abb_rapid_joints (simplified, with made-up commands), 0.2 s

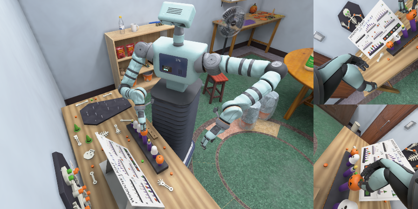R joints 32 21 -39 116 55 -104 58, 417 -28 176, 0 0 -100, 84 54 0, 12, tips 13 26 103, 20 51 105, 5 51 104. L joints 59 101 -74 122 89 -36 28, 416 348 251, 0 -1 -100, -91 42 0, 45, tips 13 -10 104, 20 -68 106, 5 -68 105. Torso joints 332. Base. Camera 994 382 957, -67 -37 -65, -47 88 -2
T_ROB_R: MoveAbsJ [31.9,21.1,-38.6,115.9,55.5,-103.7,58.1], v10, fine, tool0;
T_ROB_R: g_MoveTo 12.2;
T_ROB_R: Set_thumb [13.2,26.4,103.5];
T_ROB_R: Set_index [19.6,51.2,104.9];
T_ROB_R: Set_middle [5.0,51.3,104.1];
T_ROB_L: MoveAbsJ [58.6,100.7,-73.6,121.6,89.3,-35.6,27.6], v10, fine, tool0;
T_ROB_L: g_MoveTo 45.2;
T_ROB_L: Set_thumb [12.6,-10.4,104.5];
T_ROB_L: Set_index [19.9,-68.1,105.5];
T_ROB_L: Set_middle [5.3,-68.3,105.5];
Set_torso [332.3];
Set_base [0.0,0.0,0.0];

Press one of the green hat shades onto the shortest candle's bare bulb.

T_ROB_R: MoveAbsJ [31.4,21.2,-39.0,115.5,54.5,-102.4,57.4], v30, fine, tool0;
T_ROB_R: g_MoveTo 8.6;
T_ROB_R: Set_thumb [12.9,27.3,103.8];
T_ROB_R: Set_index [19.5,50.8,104.7];
T_ROB_R: Set_middle [5.0,50.9,103.8];
T_ROB_L: g_MoveTo 45.4;
T_ROB_L: Set_thumb [12.8,-10.1,104.6];
T_ROB_L: Set_index [19.9,-67.6,105.7];
T_ROB_L: Set_middle [5.1,-68.4,105.6];
Set_base [0.0,-0.2,0.0];
